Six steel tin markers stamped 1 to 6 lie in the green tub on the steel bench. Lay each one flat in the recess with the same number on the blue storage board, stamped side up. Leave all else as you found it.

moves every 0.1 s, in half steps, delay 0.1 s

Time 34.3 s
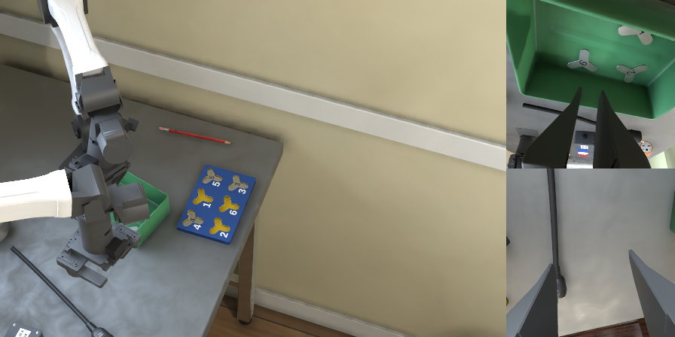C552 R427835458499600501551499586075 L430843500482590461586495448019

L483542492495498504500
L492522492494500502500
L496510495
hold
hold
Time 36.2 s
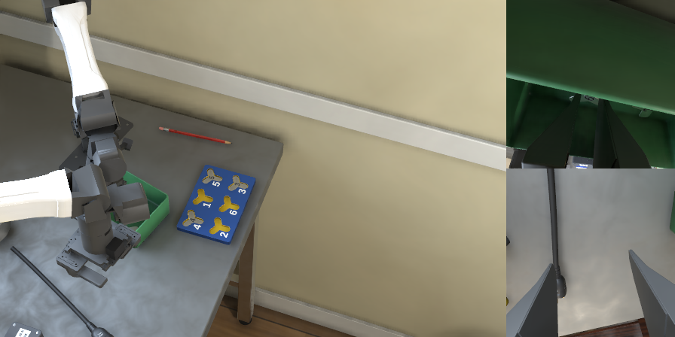C552 R427835458499600501551499586075 L427857499481589459587496450019

hold
hold
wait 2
L502486504
L507458506500500500500
L518424507497496499500
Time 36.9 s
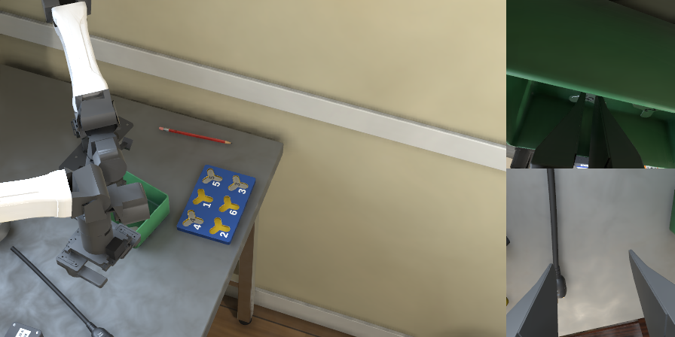C552 R427835458499600501551499586075 L427856500480589460586497450011

L536402502495490498500
L564412503497482499500
L588436508501478497500
L602466511504474498500
L608482508504472500500
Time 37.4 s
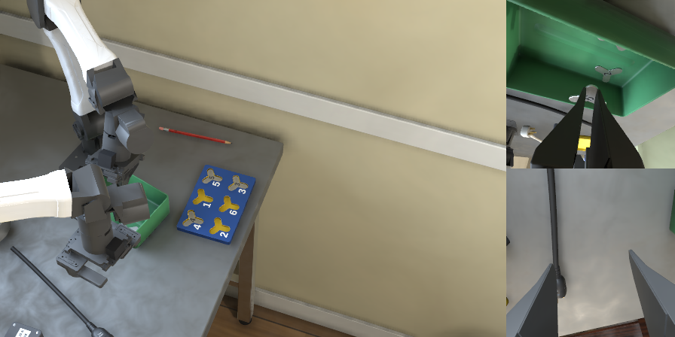C552 R427835458499600501551499586075 L442839502488590458592495462011

L616490507504470498500
L621490507503470497500
L625490507503468497500
L627492507503466497500
L625496507505466496500
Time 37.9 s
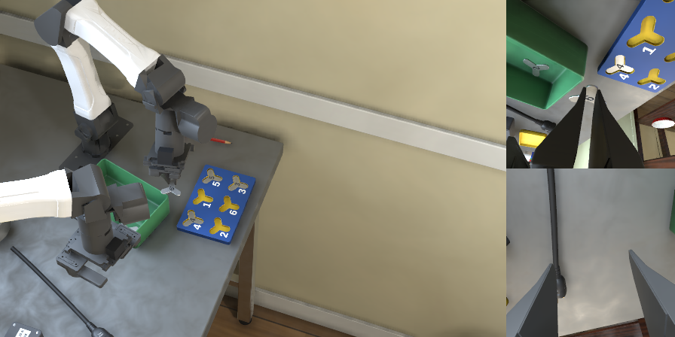C552 R427835458499600501551499586075 L470837504499591459599495487011

L621504509506466498500
L604530510504470500500
L584558512504474500500
L555574511504480500500
L530572509503484501500
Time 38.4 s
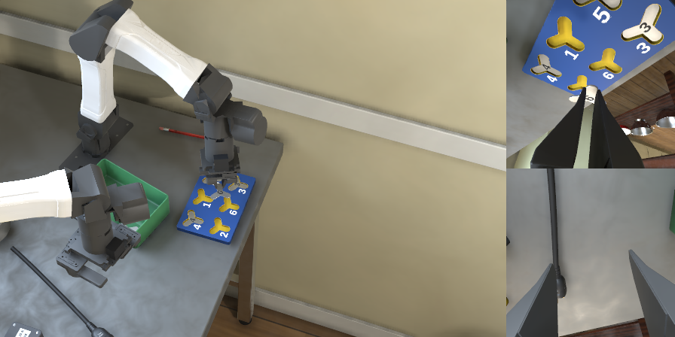C552 R427835458499600501551499586075 L493844507508593463599495510011

L511562511503488503500
L504548514
L502530510
L499518509503496501500
hold
